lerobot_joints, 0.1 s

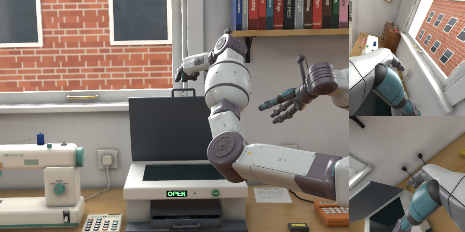R joints 128 55 -67 128 -127 102 -13, 744 -203 394, 78 42 -47, 25 -89 -37, 119, tips 21 -14 152, 30 130 154, 6 130 155. L joints 122 3 -43 70 21 -85 103, 1010 -112 503, 55 -59 -59, -73 -68 0, 79, tips 21 9 153, 21 -125 154, 9 -55 93. Torso joints 290. Camera -418 1460 734, 69 -70 -17, -72 -70 -2
{"right_j1.pos": 128.1, "right_j2.pos": 54.7, "right_j3.pos": -66.8, "right_j4.pos": 127.9, "right_j5.pos": -127.5, "right_j6.pos": 102.0, "right_j7.pos": -13.5, "right_grip.pos": 100, "right_thumb_x.pos": 21.3, "right_thumb_y.pos": -13.5, "right_thumb_z.pos": 151.9, "right_index_x.pos": 30.0, "right_index_y.pos": 129.6, "right_index_z.pos": 153.6, "right_middle_x.pos": 5.7, "right_middle_y.pos": 130.2, "right_middle_z.pos": 154.5, "left_j1.pos": 121.5, "left_j2.pos": 3.1, "left_j3.pos": -42.9, "left_j4.pos": 70.3, "left_j5.pos": 21.1, "left_j6.pos": -84.7, "left_j7.pos": 102.7, "left_grip.pos": 66, "left_thumb_x.pos": 21.4, "left_thumb_y.pos": 9.1, "left_thumb_z.pos": 153.2, "left_index_x.pos": 21.5, "left_index_y.pos": -125.2, "left_index_z.pos": 154.1, "left_middle_x.pos": 9.0, "left_middle_y.pos": -54.6, "left_middle_z.pos": 92.8, "t1.pos": 289.8}

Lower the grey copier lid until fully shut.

{"right_j1.pos": 128.0, "right_j2.pos": 54.7, "right_j3.pos": -66.8, "right_j4.pos": 127.9, "right_j5.pos": -127.5, "right_j6.pos": 102.0, "right_j7.pos": -13.5, "right_grip.pos": 100, "right_thumb_x.pos": 21.2, "right_thumb_y.pos": -13.5, "right_thumb_z.pos": 151.9, "right_index_x.pos": 30.0, "right_index_y.pos": 129.5, "right_index_z.pos": 153.6, "right_middle_x.pos": 5.7, "right_middle_y.pos": 130.2, "right_middle_z.pos": 154.5, "left_j1.pos": 121.5, "left_j2.pos": 1.5, "left_j3.pos": -44.3, "left_j4.pos": 66.8, "left_j5.pos": 20.2, "left_j6.pos": -81.7, "left_j7.pos": 103.7, "left_grip.pos": 66, "left_thumb_x.pos": 22.0, "left_thumb_y.pos": 9.8, "left_thumb_z.pos": 153.2, "left_index_x.pos": 21.5, "left_index_y.pos": -125.8, "left_index_z.pos": 154.0, "left_middle_x.pos": 9.0, "left_middle_y.pos": -54.7, "left_middle_z.pos": 92.2, "t1.pos": 290.5}
